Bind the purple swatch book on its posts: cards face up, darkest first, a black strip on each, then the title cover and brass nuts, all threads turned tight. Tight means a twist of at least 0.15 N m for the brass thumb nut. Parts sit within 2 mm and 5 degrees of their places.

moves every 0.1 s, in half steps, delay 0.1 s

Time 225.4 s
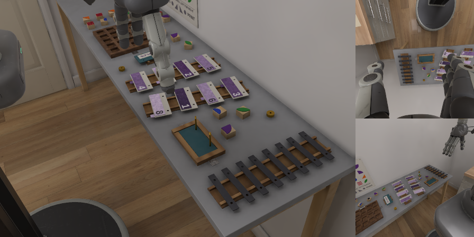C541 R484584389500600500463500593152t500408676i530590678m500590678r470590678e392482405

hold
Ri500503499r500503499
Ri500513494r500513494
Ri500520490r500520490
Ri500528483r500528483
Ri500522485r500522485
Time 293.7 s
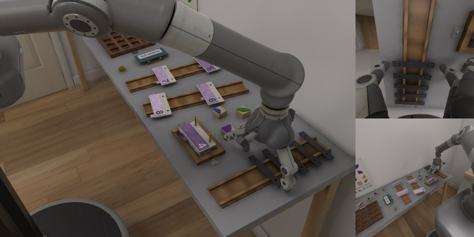C541 R548673396499600501449498586127t500423677i530622659m500573679r470623658e461557390

R499512502t500499499i500502498m500503499r500502498
R500504500m500503499
Rt500497499
hold
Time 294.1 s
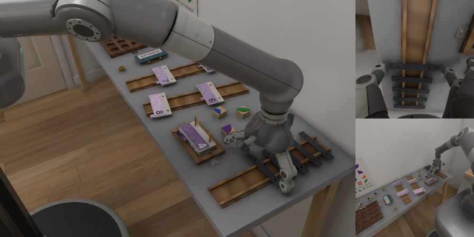C541 R547675396499600501449498586130t500422676i530624657m500575678r470622659e461559391

Rt500505500m500496500r500502498
Rt500507500m500489500
hold
Rt500503500m500495500
Rt500499501m500497501
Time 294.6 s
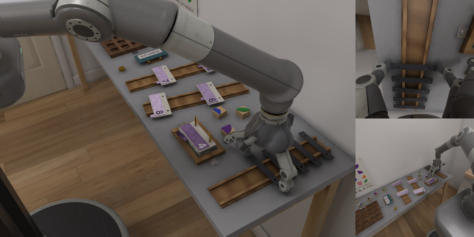C541 R547675396499600501449498586117t500427676i530624657m500568678r470622660e461559391

Rt500505501i500498502m500489501r500500499
Rt500511502i500495504m500481501r500496503
Rt500514502i500492506m500481501r500493505
R500498500t500517501i500492506m500479500r500494505
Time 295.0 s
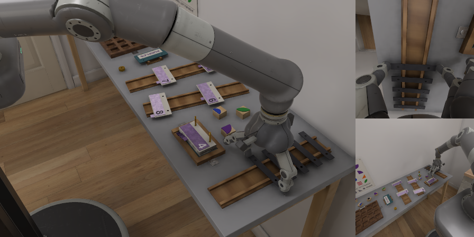C541 R547675396499600501449498586115t500427676i530620660m500565678r470614666e461559391

R500486500i500492506r500496503
R500470500i500492505r500498501
R496448502t500515501i500492505m500478500r500498501
R492432507t500514501i500492505r500498501e484450491
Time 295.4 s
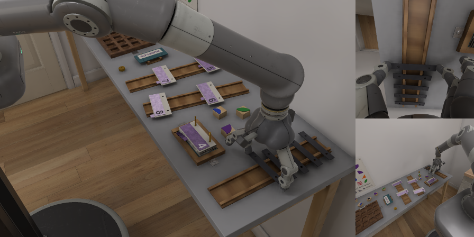C541 R547669396499600501449499586114t500428676i530610667m500566678r470608670e460554390

R474428522r500495503
R453440538500502500500i500495503r500495503
R437462554i500494503r500495503
R427486560
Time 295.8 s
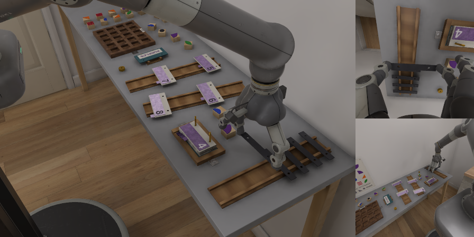C541 R536656406500600501449499586114t500428676i530602672m500565678r470603673e454537389

R424500560i500495503r500497501
R424502560501502503500
R425502563i500497502r500498501
R425504563502502501500i500496503r500496502
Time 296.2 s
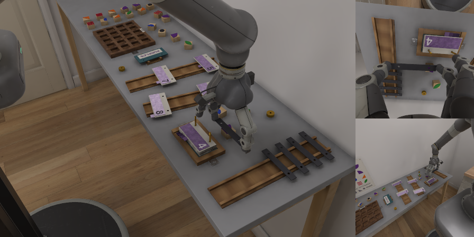C541 R522656418499600501450499587114t500428676i530598674m500565678r470601674e449525393

R431508557
R441512547
R461518533
R478520518i500499500r500498501
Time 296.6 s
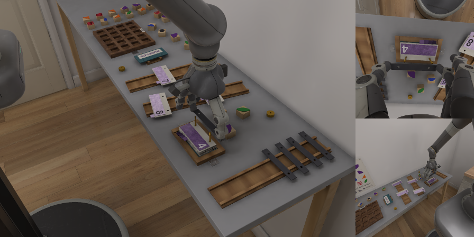C541 R509659428500600501451499587114t500428676i530596676m500565678r470597675e447520397

R492512507
hold
hold
R500500500
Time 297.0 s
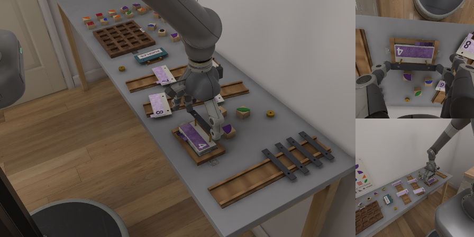C541 R508661429499600502451498587114t500428676i530595676m500565678r470596676e447520397

hold
R500502500500502500500
R500506500e502508492
R500510500501500503500e505512491
R498514499e506512497
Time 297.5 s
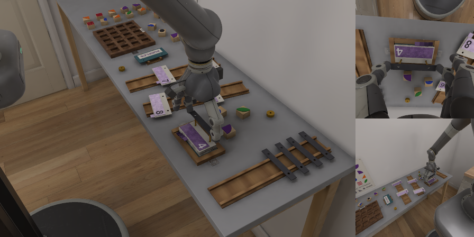C541 R508662429499600502451498587114t500428676i530595676m500565678r470596676e448522396

R498516499500500500500
R500514500
R500506500
hold
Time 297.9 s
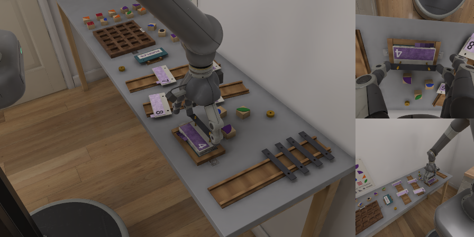C541 R508665429498600502451498587114t500428676i530595676m500565678r470596676e449523397

hold
R500514500
R500528500
R500530500
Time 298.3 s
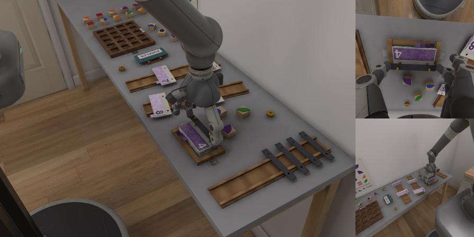C541 R508668429498600502451498587114t500428676i530595676m500565678r470596676e450525397

R500522500
R500512500
hold
hold
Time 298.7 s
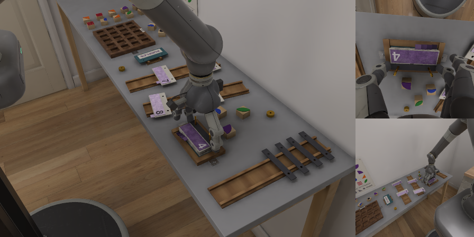C541 R508671429499600502451498587116t500427676i530595676m500566678r470596676e451527397

Rt500511501m500484500
Rt500504501m500494501
Rt500499500m500501500
Rt500498500m500502500
Rt500497500m500503500
Rt500496501m500504500
Rt500492501i500514492m500510500r500514492
Rt500494500i500517491r500517490
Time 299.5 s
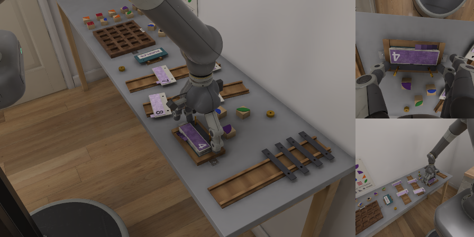C541 R508671429499600502451498587126t500422676i530597675m500572678r470598675e452527397

Rt500498500i500517490r500516490
Ri500515490r500516489
R500496500i500513490r500513490
R500476500i500510492
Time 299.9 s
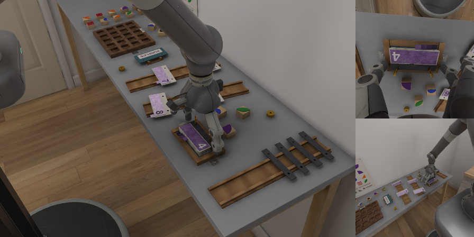C541 R508670429499600502451498587135t500419676i530618662m500577678r470621661e451527397

R501452503i500506495r500504496
R502430513r500505496
R502422529500502500500
R507446561i500501499r500504496
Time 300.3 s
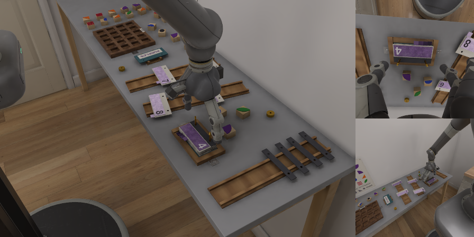C541 R509657432499600502452498588134t500420676i530624657m500577678r470624658e446519398

R509480593r500501499
R510498607500502500500
R511502605
R510502604501502498500
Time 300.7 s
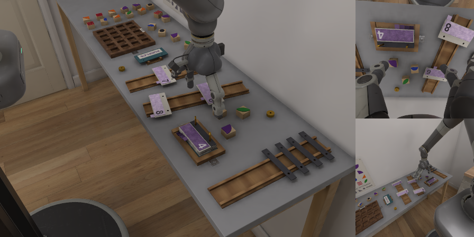C541 R511654454499600502453498588134t500420676i530625657m500577678r470625657e450520411

R511502605
R513502606e520526557
R511502605501502498500e519530557
R510502604
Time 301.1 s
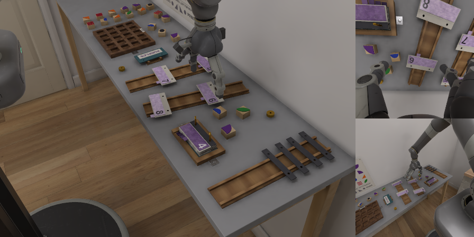C541 R514655477500600502454498589134t500420676i530625657m500577678r470625657e455526424

R510502604
R511502605501502498500
R511502605
R511502605502502497500
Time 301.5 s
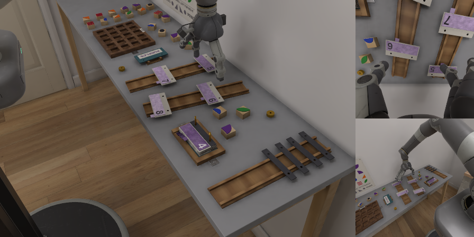C541 R517655500500600502456498590134t500420676i530625657m500577678r470625657e457534440

R511502605
R510508604
R510516600501500498500
R510534584501502498500
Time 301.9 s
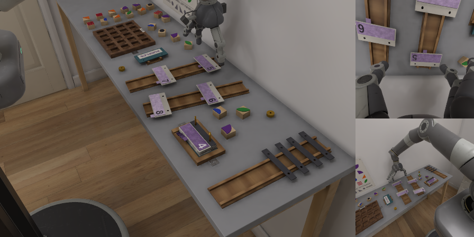C541 R520657523501600502456498590134t500420676i530625657m500577678r470625657e457546457

R508550562
R505552532
R501540510502500497500
R500520500
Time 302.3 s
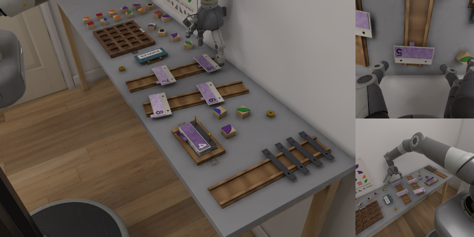C541 R521667532502600502457499590134t500420676i530625657m500578678r470625657e456559465

hold
R501500498
hold
R500502500t500501500
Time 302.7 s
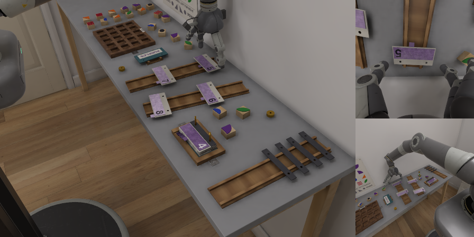C541 R521668532502600503457498590134t500420676i530625657m500578678r470625657e457558465

R500516500t500503500i500498502m500495501r500498501
R502532501t500502500i500500501m500499500r500499500
R502534501500498500500t500503500i500499501m500494501r500499501
R502524501t500499499i500500499m500501499r500502499
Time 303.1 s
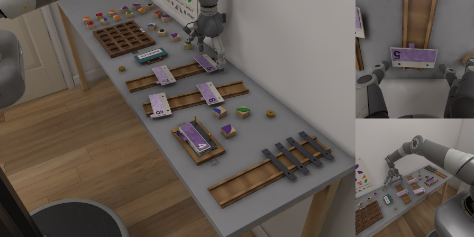C541 R521673532502600503457498590129t500422677i530625657m500575679r470623658e457563466

R501512498t500502501i500499501m500495501r500499501
R500504500t500499499i500503497m500503499r500501500
R500500500i500504497
Ri500504497m500503499
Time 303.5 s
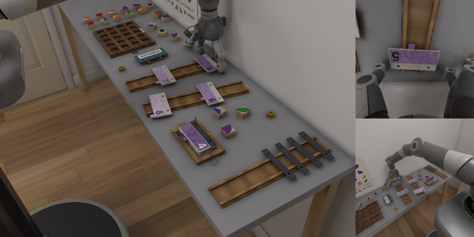C541 R521675532502600503456498590129t500423676i530622659m500575678r470624657e457564466

Rt500504500m500497500
Rt500509500i500501499m500494500
Rt500506501i500499501m500492501r500498502
Rt500501500i500501499m500498500r500500501
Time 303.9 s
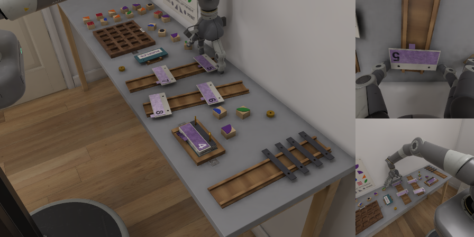C541 R521675532502600503456498590119t500428676i530623658m500570678r470624657e457564466

Rt500501500m500495500
Rt500503501i500500499m500491501r500498501
Rt500511502i500496503m500479501r500495504
Rt500518502i500493506m500471500r500493506
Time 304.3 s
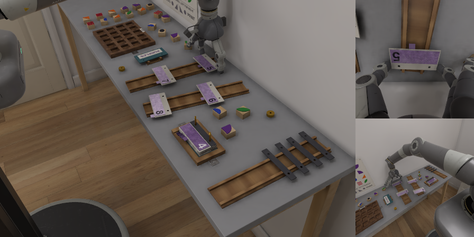C541 R521675532503600503456498590115t500428676i530618663m500566679r470618663e457564466

R500498500i500493506r500493505
R500486500t500521501i500494504m500471499r500494504
R499468497i500495504r500495504
R499440493i500495503r500492505
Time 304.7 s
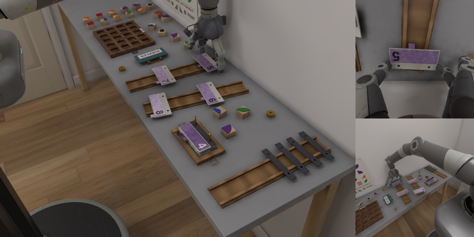C541 R521671532503600503456498590113t500429677i530611668m500565679r470611668e457561465

R499424486499500502500t500519500i500494504m500472499r500492505e499446474
R496428459m500473499r500495503
R491446426499498502500t500518501i500495503m500474500r500495502
R490468405t500517501i500497501m500475500r500496502
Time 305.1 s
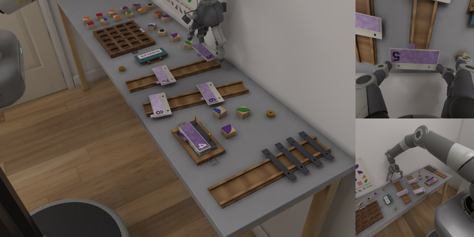C541 R520657523503600503456499590113t500429676i530605672m500566678r470604672e457546456

R489488397499498502500t500516501i500498501m500476500r500496502
R488500396t500515501i500497501m500477500r500495502
R489502397498498503500i500496502m500478500
R489502395r500496502
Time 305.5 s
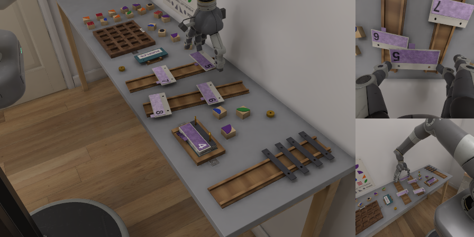C541 R517656501502600503454499589114t500429676i530601674m500566678r470597675e457534440

R489502395t500519501i500496502m500472499r500497501
R489502395499498502500t500520501m500471499
R489500397i500497501m500470499e492476429
R489500397e490478432
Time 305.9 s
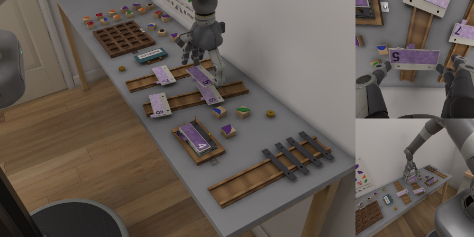C541 R514656475501600502453498588114t500429676i530596676m500566678r470594676e455526424

R489502395499498502500i500498501
R489502397499498502500
R489502397
R490500396499500502500
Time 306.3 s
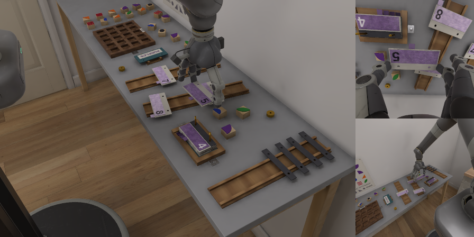C541 R512656455501600502452498588114t500429676i530595676m500566678r470594676e451521411

R488502396498498503500
R490506405
R492510417
R493516443
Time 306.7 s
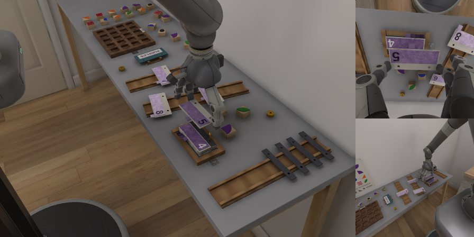C541 R509658434499600502451498587114t500429676i530595677m500566678r470594676e447519399

R495520468
R498514487
R499504497
R500500500
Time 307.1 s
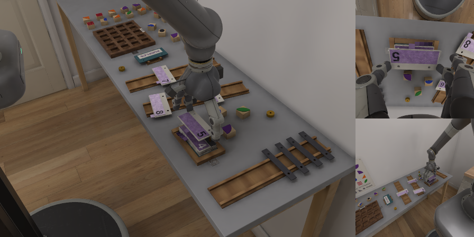C541 R508661429499600502452498587114t500429676i530595677m500566678r470594676e447521397

hold
hold
hold
R503504499502502501500
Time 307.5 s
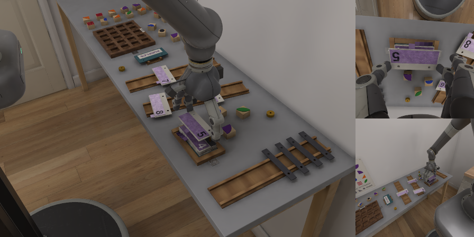C541 R508661429499600501452498588114t500429676i530595677m500566678r470594676e447521397

R503510499
R500514500
R499514502
R499512502
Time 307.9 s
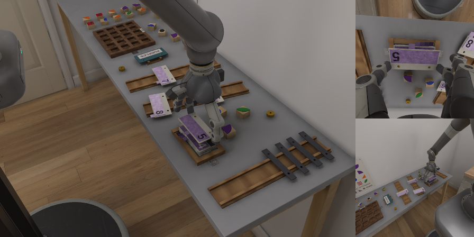C541 R508663429499600502452497588114t500429676i530595677m500566678r470594676e448523397

R500508500
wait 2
R500500500
R501498498
R501500498
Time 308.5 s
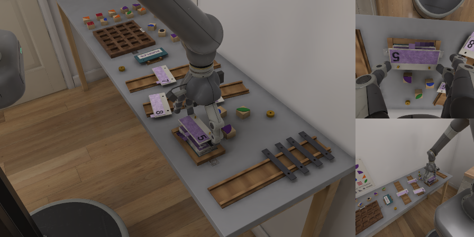C541 R509664429499600502452498588114t500429676i530595677m500566678r470594676e449523397

R500502500
hold
hold
hold
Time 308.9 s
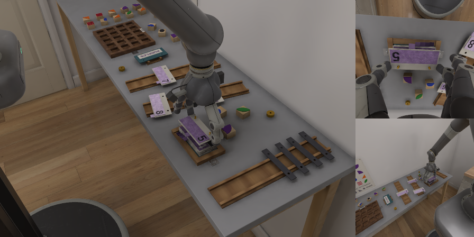C541 R509664429499600502452497588114t500429676i530595677m500566678r470594676e449523397

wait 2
R500512500
R500526500
R500528500
R500520500
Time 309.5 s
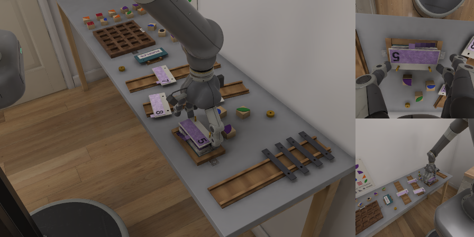C541 R509668429498600502452497588114t500429676i530595677m500566678r470594676e451526397

R500510500
hold
hold
R498500499t500515501m500478500
Rt500505501m500493501
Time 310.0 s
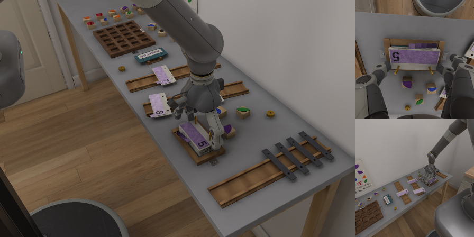C541 R509670429499600502452497588114t500429676i530595677m500566678r470594676e451527397

Rt500499500m500501500
Rt500498500m500502500
Rt500497500m500503500
Rt500496500m500503500
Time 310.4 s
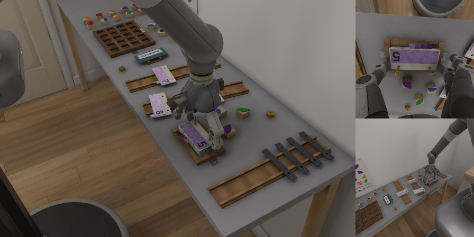C541 R508670429499600502452497588120t500426676i530595677m500569678r470594676e451527397

Rt500492501i500514492m500510500r500514493
Ri500517491m500508500r500517491
Rt500497500i500519489r500521488
Ri500515489r500518488
